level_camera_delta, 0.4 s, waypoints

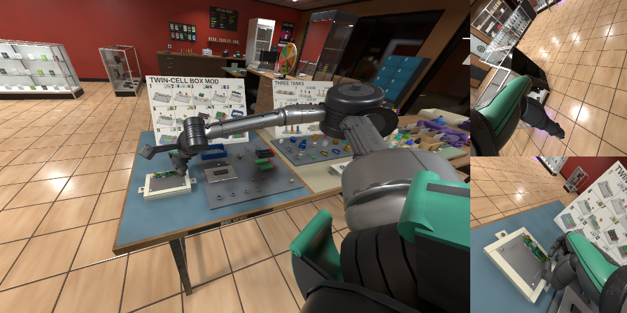R -157 365 396, -4 100 4, -61 -5 79, 3, tips 18 34 105, 18 60 108, 7 44 73, -10 41 65, -21 40 59. L -543 102 -3, 0 100 0, 95 0 -31, 96, tips 15 12 123, 21 -106 124, 4 -106 125, -13 -107 122, -28 -104 102. Base. Head -40 30. Camera 400, 5 58 81, 100 -9 0

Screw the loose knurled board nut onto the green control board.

R500500500500500500497t490502500i509496500m500500499r500500499l500500500 L500500500 B500500500
